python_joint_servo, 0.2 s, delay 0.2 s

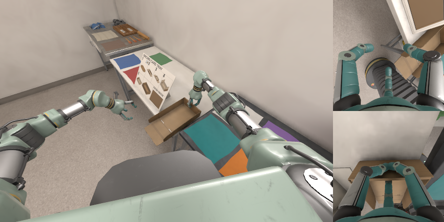R joints 60 20 -43 33 84 -105 -140, 619 -305 849, -7 7 -100, -100 6 7, 3, tips 0 -5 145, 6 2 146, -14 8 146. L joints 64 39 -81 81 -111 59 -43, 594 148 904, 23 -47 -85, 37 -76 53, 76, tips 0 46 147, 40 -23 147, -40 -23 147. Torso joints 472. Base. Head -10 52. Camera 102 -13 1500, 60 -11 -79, -17 -98 0
right.servo_j([1.044, 0.345, -0.754, 0.582, 1.459, -1.833, -2.436])
right.gripper.move(0.003)
right.move_thumb(0.000, -0.005, 0.145)
right.move_index(0.006, 0.002, 0.146)
right.move_middle(-0.014, 0.008, 0.146)
left.servo_j([1.115, 0.677, -1.412, 1.420, -1.934, 1.024, -0.751])
left.gripper.move(0.076)
left.move_thumb(0.000, 0.046, 0.147)
left.move_index(0.040, -0.023, 0.147)
left.move_middle(-0.040, -0.023, 0.147)
torso.move(0.472)
base.move(0.000, 0.000, 0.000)
head.move(-0.175, 0.908)

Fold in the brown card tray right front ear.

right.servo_j([1.052, 0.323, -0.759, 0.510, 1.433, -1.778, -2.495])
right.gripper.move(0.032)
right.move_thumb(0.000, 0.019, 0.127)
right.move_index(-0.026, -0.016, 0.115)
right.move_middle(0.020, -0.011, 0.119)
left.servo_j([1.115, 0.676, -1.413, 1.418, -1.933, 1.025, -0.752])
